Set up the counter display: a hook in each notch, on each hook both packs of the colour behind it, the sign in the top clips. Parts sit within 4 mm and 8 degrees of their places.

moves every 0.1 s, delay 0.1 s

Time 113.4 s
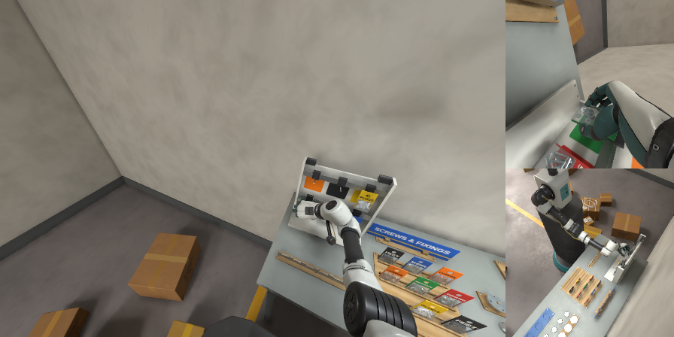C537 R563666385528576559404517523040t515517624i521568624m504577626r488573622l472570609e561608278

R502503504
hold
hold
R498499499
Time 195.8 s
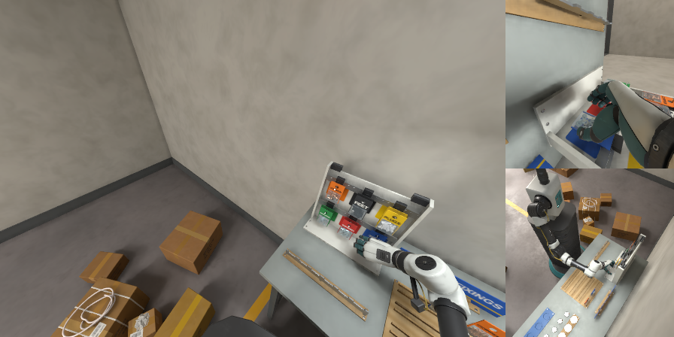C537 R618667342541569559410519540060t515510624i521584625m504584625r488585622l472586609e585623240

R507499509
hold
hold
R498498500
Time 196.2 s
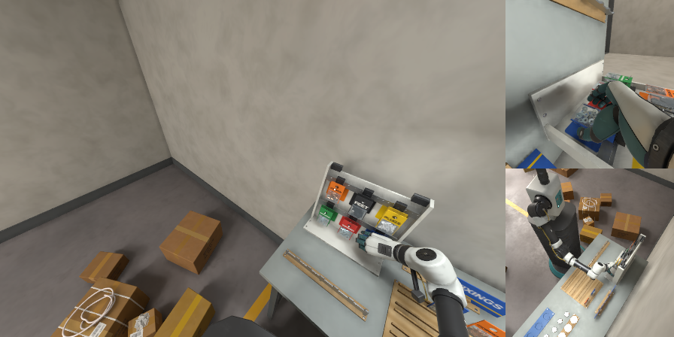C537 R621668345542569559411519540060t515510624i521584625m504584625r488585622l472586609e585621243

Rt500511500i500489500m500488500r500489500l500489500
Rt500504500i500498500m500499500r500494500l500495500
Rt500504500i500497500m500497500r500497500l500497500
Ri500499500m500499500r500494500l500495500
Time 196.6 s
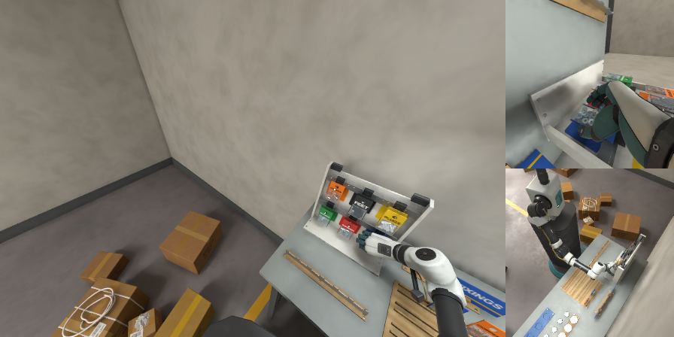C537 R621668346542569559411519540048t515515624i521578626m504578626r488578622l472579609e585621243

Rt500505500i500495500m500495500r500495500l500496500
Rt500509499i500493499m500495499
Rt501511499i500494499r500498500l500498500
Rm500496499
